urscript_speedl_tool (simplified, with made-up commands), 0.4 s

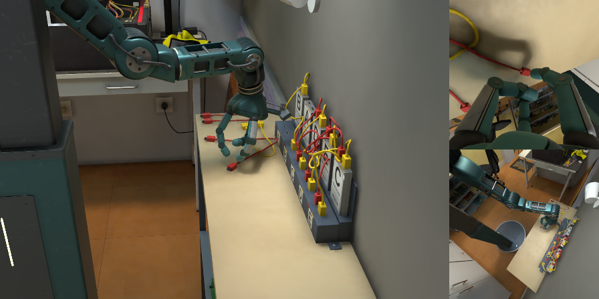R 27 651 1174, -25 91 -34, -53 -42 -74, 23, tips 0 15 119, 19 11 152, -19 11 152. Base. Camera 688, 0 48 88, 100 0 0

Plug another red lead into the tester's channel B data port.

speedl(in_tool([0.002, -0.003, 0.008, -0.01, -0.02, 0.03]), a=5)
rq_move(216)
set_thumb([0.000, 0.000, 0.000])
set_index([0.000, 0.000, 0.000])
set_middle([0.000, 0.000, 0.000])
set_base([0.000, 0.000, 0.000])
